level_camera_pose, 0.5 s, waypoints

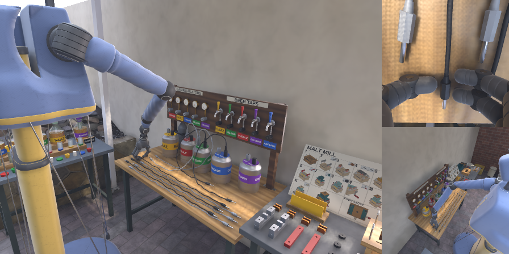R -386 839 1751, -17 98 12, -71 -3 -70, 22, tips 0 -23 158, 15 21 159, -15 21 160. Base. Camera 845, 1 31 95, 100 -2 0
R403710688483598512429497430022t500500500i500500500m500500500 B500500500

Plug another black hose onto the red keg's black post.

R403710688483598512429497430010t500507500i500493500m500492500
